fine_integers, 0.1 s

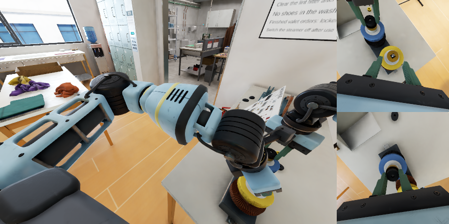R 548 -201 985, 1 0 -100, -59 -81 0, 31. L 413 -128 1005, 23 -51 -83, -91 -42 0, 54. Base. Camera 192 35 1328, 73 32 -60, 40 -92 0
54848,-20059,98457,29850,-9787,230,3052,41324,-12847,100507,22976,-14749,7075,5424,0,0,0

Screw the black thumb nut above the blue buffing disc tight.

54936,-20028,98467,26741,-16648,234,1982,41326,-12863,100523,22978,-14756,7084,5424,-9,20,0
